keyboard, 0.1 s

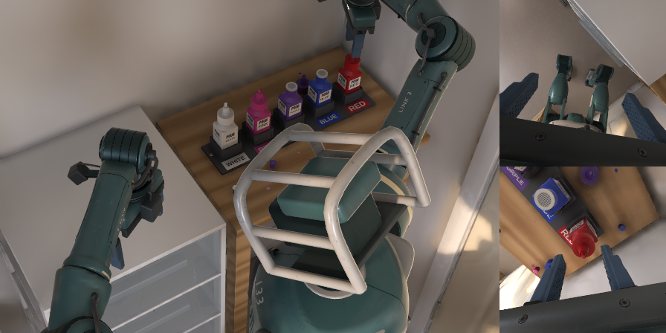R 270 1167 1347, 1 100 1, -14 0 99, 47. L -152 1062 741, 0 100 0, 45 0 89, 110. Base. Camera 1336, 2 77 64, 100 -3 0

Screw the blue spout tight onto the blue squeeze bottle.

R> d5 r1 s8 q11
